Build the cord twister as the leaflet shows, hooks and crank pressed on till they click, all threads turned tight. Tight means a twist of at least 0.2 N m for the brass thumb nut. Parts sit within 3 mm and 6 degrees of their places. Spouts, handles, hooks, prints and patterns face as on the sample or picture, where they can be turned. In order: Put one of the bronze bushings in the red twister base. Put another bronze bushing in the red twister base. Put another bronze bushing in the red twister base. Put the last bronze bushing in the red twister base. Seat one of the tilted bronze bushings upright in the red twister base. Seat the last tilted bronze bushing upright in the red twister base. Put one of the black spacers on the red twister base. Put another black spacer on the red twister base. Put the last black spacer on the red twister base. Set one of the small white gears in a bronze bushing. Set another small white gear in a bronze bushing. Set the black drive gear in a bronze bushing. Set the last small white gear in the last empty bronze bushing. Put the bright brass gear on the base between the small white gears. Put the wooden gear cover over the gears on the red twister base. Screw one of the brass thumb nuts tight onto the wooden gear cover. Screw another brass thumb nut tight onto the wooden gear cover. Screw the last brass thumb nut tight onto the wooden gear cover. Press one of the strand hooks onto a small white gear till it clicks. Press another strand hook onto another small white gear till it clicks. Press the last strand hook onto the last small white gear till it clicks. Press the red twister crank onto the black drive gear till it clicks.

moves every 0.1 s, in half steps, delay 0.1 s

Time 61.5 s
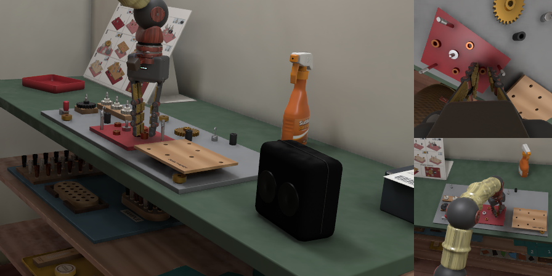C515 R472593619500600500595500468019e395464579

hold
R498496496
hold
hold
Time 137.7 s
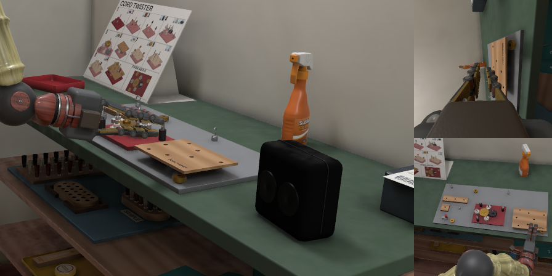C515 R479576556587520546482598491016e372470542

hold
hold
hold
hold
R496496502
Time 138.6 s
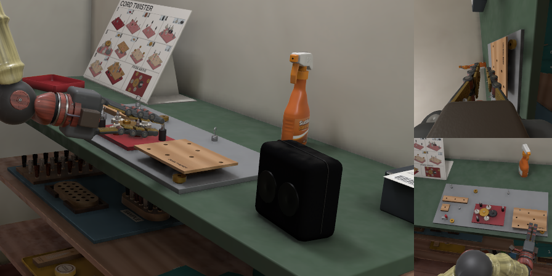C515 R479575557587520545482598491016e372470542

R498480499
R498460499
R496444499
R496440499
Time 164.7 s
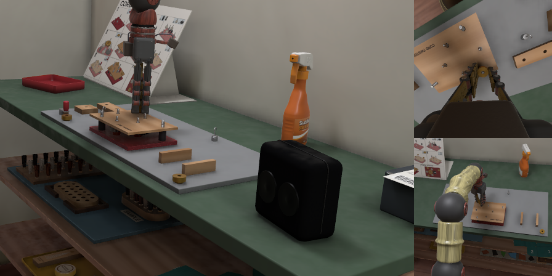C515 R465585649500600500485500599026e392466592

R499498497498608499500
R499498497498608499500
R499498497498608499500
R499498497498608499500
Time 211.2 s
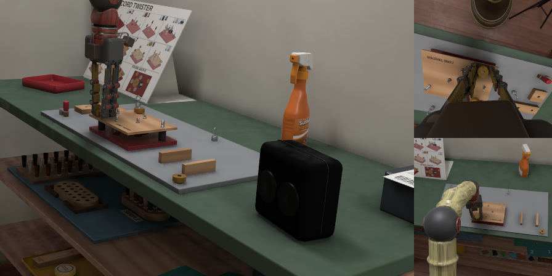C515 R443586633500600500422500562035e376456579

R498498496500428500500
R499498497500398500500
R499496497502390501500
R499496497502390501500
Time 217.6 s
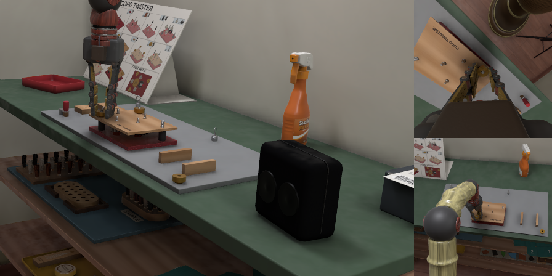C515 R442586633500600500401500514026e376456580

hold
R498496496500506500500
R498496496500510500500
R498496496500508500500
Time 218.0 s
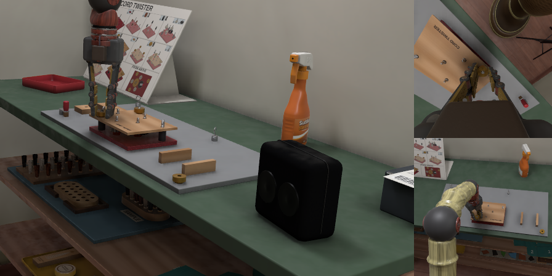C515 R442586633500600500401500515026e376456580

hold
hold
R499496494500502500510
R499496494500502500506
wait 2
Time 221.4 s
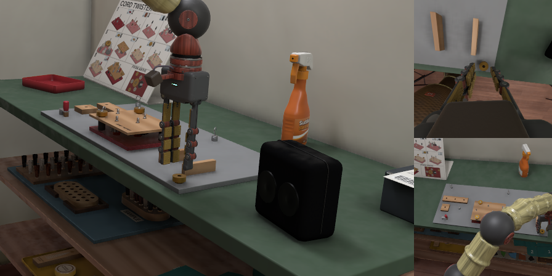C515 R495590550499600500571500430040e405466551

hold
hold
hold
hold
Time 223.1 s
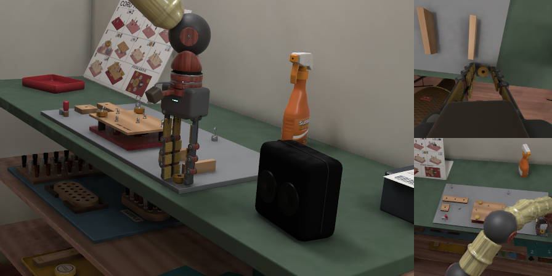C515 R496597550500600500571500429040e409469551

hold
hold
hold
hold
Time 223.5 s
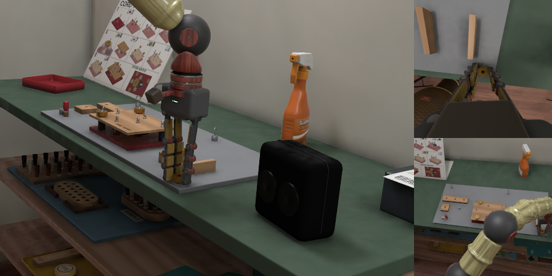C515 R496597550500600500571500429027e409469551

hold
R497478501
R497458501
R498436503
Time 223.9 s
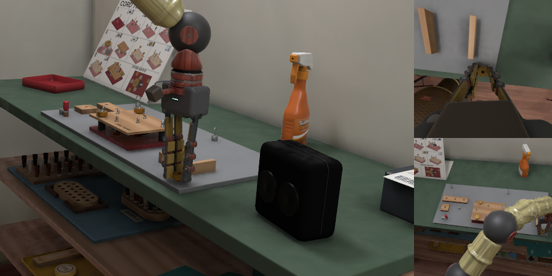C515 R496595550500600500571500429026e408469551

R496422507
R493416522500494500500
R491424539500482500500
R487444559500454500500
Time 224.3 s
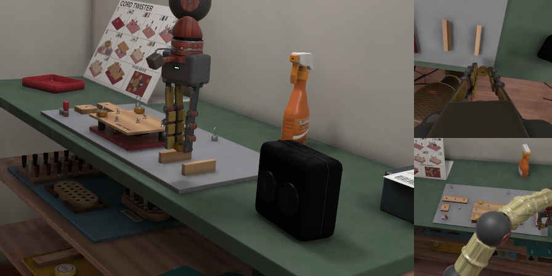C515 R495579553500600500573500432026e402463552

R483466573500426500500
R481484579500412500500
R480494580502410501500
R480498580502412501500
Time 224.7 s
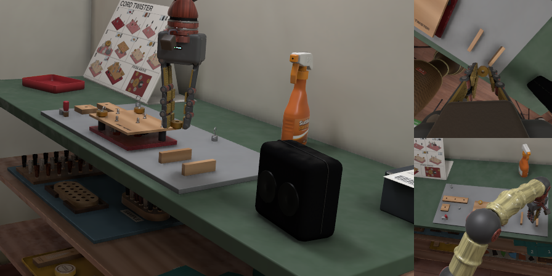C515 R492573569500600499598499481026e397460558

R480496580502412501500
R480496580502410501500
R480496580502410501500
R481496579503410499500
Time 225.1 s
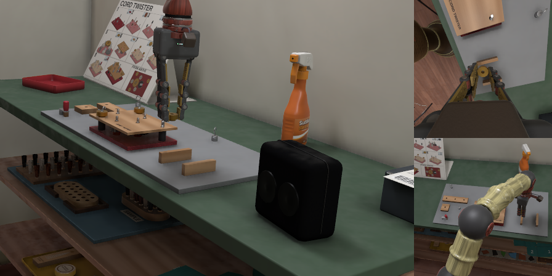C515 R488573587500600499589500546026e396460564

R483496580503410499500
R481496579502412501500
R481498579502412501500
R481504576502412501500
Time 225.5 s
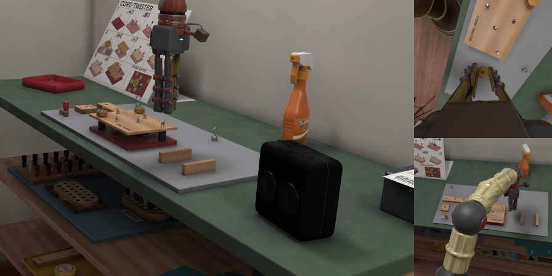C515 R485573604500600499540500592026e395460571

R484508568502420501500
R488518543503452499500
R495524516503484499500
R497518498
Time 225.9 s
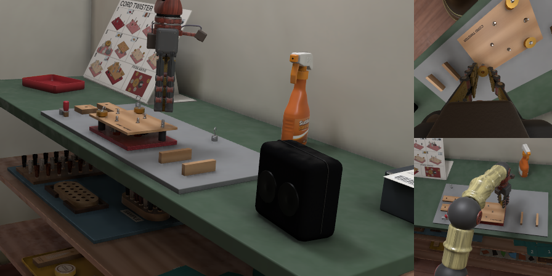C515 R482577617500600500495500600026e395462577

R501502496
R499496497500500500500
hold
hold
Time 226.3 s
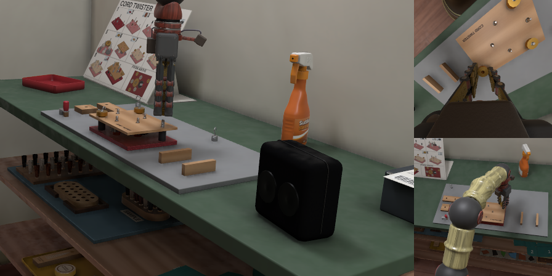C515 R482578617500600500494500600026e396463577

R498500496
R498504496
R498508496
R498508496
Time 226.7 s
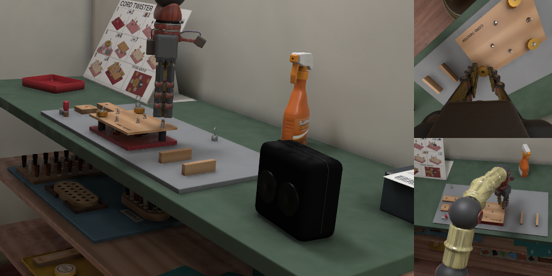C515 R482579617500600500494500600026e396463578

R498508496
R499506497
R498508499
R498510499
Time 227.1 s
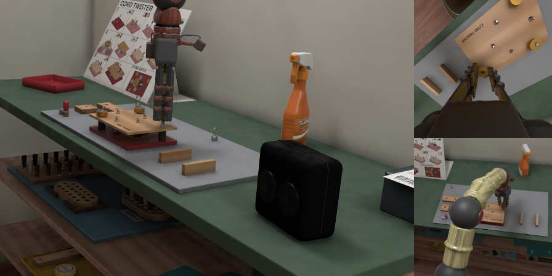C515 R482581617500600500494500600026e397464578

R499498497
hold
hold
hold
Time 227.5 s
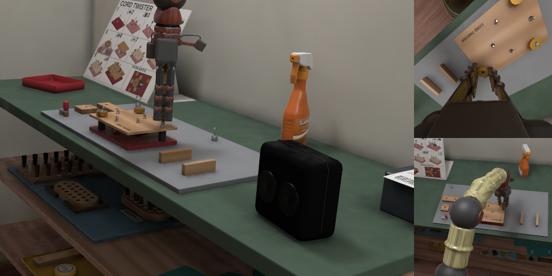C515 R482581617500600500494500600026e397464578

hold
hold
R497498498
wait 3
R498500496
R498502496
R499506497
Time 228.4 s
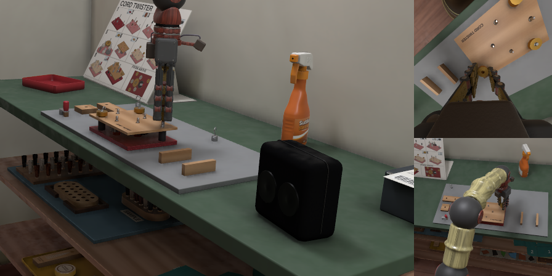C515 R482581617500600500494500600026e397464578

R498510499
R499498497
hold
hold
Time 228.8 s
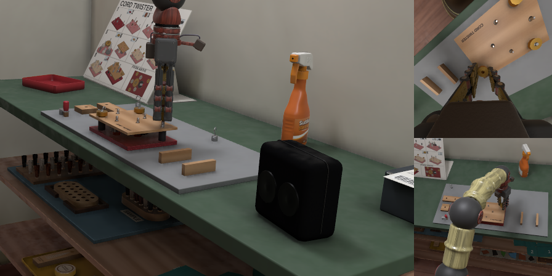C515 R482581617500600500494500600026e397464578

hold
hold
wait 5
R498500496
R498502496
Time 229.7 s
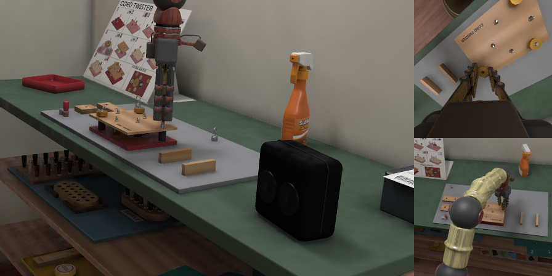C515 R482581617500600500494500600026e397464578

R497506498
R498510499
R499498497500500500500
hold
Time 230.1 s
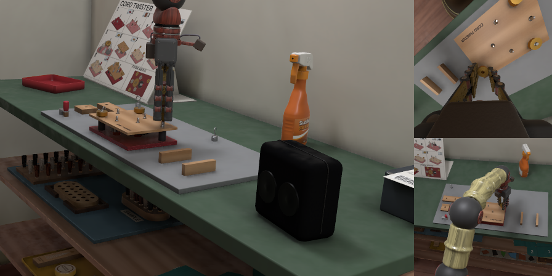C515 R482581617501600500494500600026e397464578

hold
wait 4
R497498498
R497500498
R497502498
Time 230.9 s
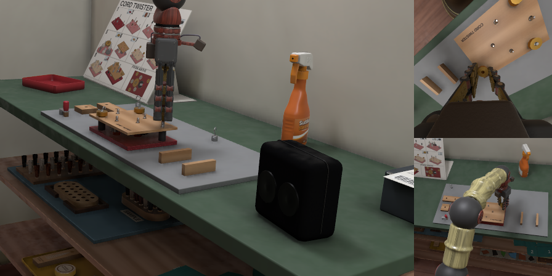C515 R482581617501600500494500600026e397464578

hold
R497504498
hold
R499504497
R498504496
R495504497
hold
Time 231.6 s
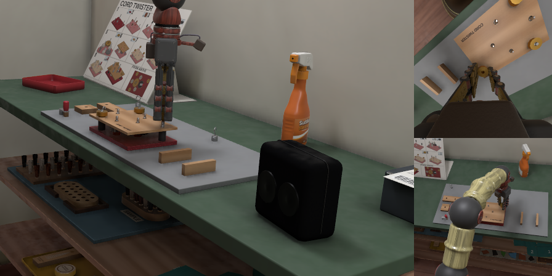C515 R482581617501600500494500600026e397464578

R496504499
R497504501
R498504499
hold
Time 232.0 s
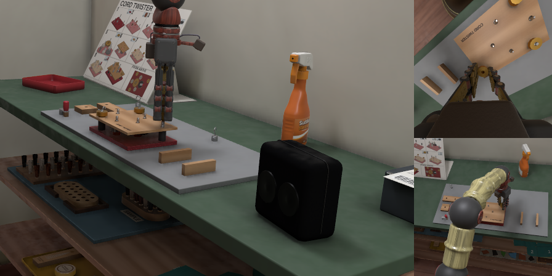C515 R482581617501600500494500600026e397464578

hold
R501504498
hold
R501504496
R499502494
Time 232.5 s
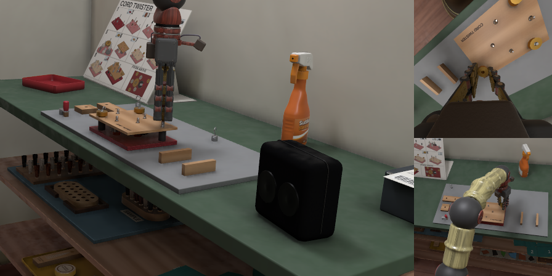C515 R482581617500600500494500600026e398464578

R497504493
hold
R496502492
R494504491
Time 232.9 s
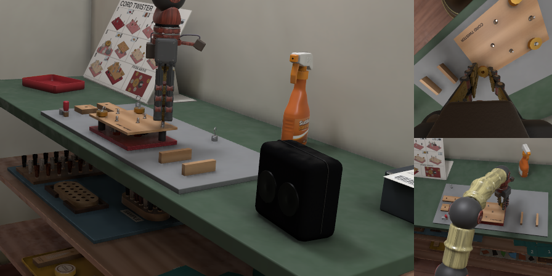C515 R482581617501600500494500600026e397464578

R493504493
R491504496
R492504497
R493504500
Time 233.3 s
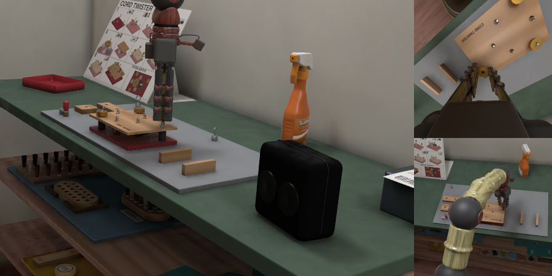C515 R482581617502600500494500600026e396463577

R492504502
R491506503
R492506504
R498506503
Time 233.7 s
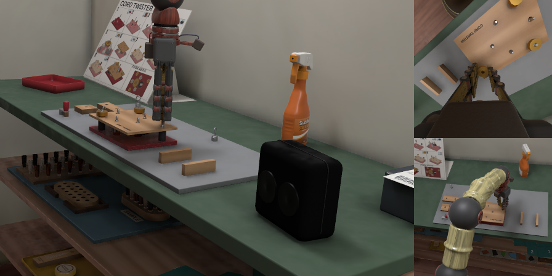C515 R481581618501600500494500600026e396463578

R503504499501500503500
R506506499
R507504500
R505504496
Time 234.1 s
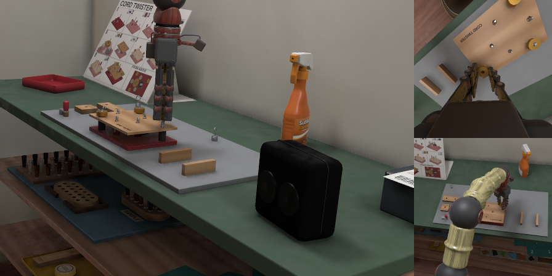C515 R482581618500600500494500600026e398464578

R503504492
R499504490
R498504489
R496504488
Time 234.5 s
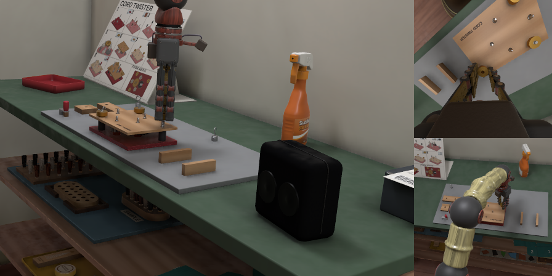C515 R483581618500600500494500600026e398464578

R496504488
R495504489
R493504493
R498502496
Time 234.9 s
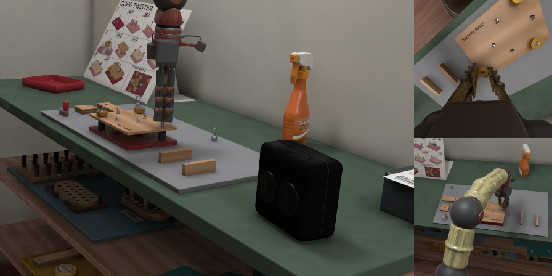C515 R482582617500600501494499600026e398464577

R499498497
R499498497
R499500497
R499504497
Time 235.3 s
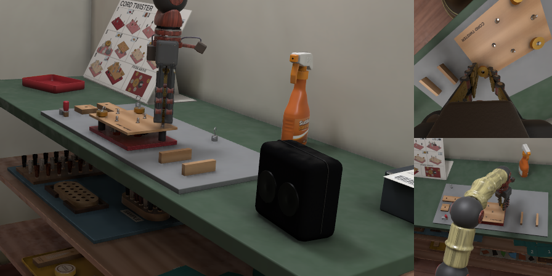C515 R482583617500600500494500600026e398464578

R499504497
R499502497
R498502496
R498504496
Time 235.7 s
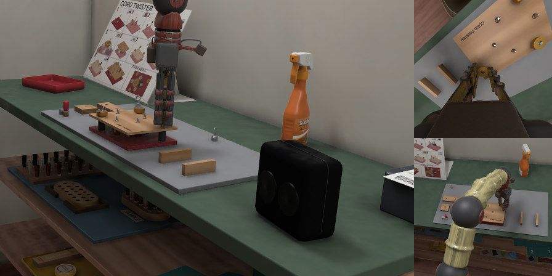C515 R482584617500600500494500600026e398465578

R499504497502500501500
R499504497
R499504497
R499506497
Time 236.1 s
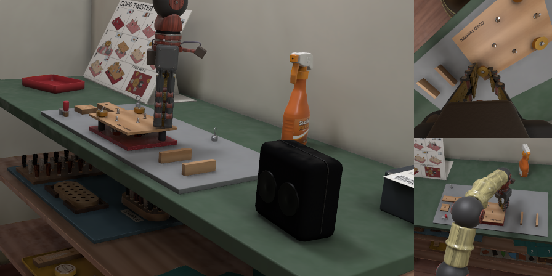C515 R482585617500600501494499600026e399465578

R499508497
hold
R498508496
R498506496
R498506496499500502500
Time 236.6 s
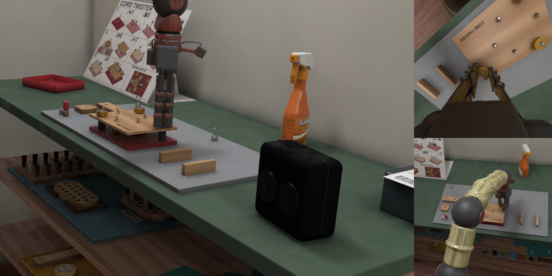C515 R482585617500600501494499600026e399465578

R498504496
R499496497500500500500
hold
hold
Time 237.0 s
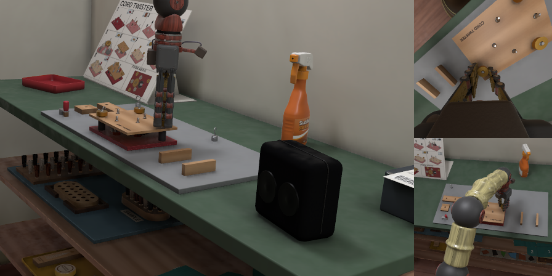C515 R482585617499600500494500600026e399465578

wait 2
R498498496
R497500498499500497500
R496502499
hold
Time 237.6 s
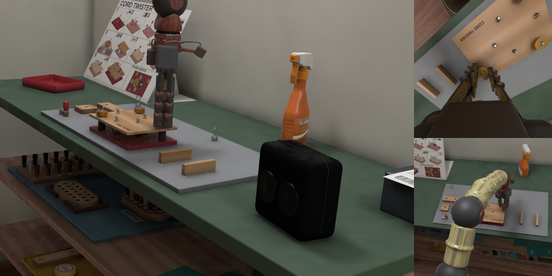C515 R482585617500600500494500600026e399465578

hold
R496500499500546500500
R497498498498590499500
R497498498498606499500
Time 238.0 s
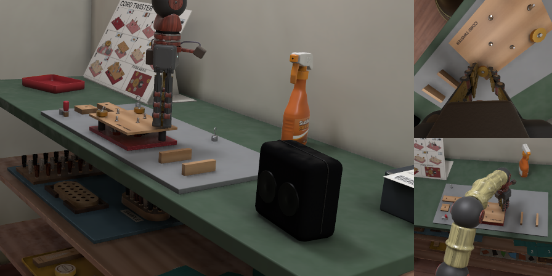C515 R482585617500600500517500598026e399465578

R497498498498608499500
R497498498498608499500
R497498498498608499500
R497498498498608499500
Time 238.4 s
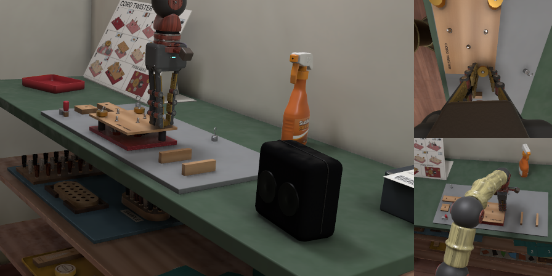C515 R482585617501600500583499556026e398465578

R495498497500608500500
R495498497500608500500
R495498497500608500500
R495498497500608500500
